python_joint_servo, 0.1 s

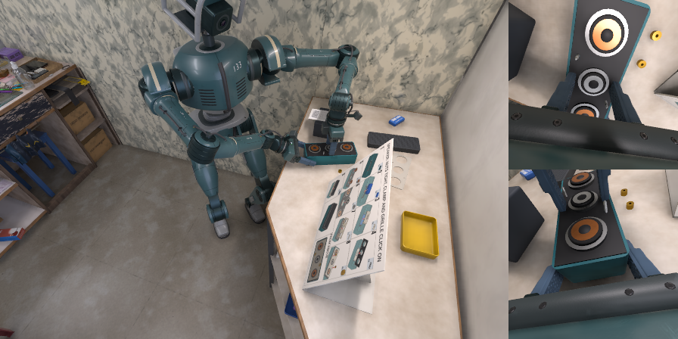R joints 80 -12 -121 96 -2 -42 -79, 328 268 18, 36 81 -46, 91 -41 0, 80. L joints 62 78 -68 122 82 -88 -70, 358 335 63, 0 0 -100, 91 -41 0, 51. Torso joints 341. Base. Camera 987 -227 830, -63 23 -74, 40 91 -6
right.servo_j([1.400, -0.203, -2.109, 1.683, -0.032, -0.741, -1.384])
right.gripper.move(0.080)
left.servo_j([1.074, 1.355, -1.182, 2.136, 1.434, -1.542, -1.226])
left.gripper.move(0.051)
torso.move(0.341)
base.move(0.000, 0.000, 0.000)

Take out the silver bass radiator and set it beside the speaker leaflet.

right.servo_j([1.391, -0.199, -2.109, 1.679, -0.047, -0.741, -1.381])
right.gripper.move(0.070)
left.servo_j([1.075, 1.354, -1.181, 2.134, 1.435, -1.544, -1.228])
left.gripper.move(0.038)
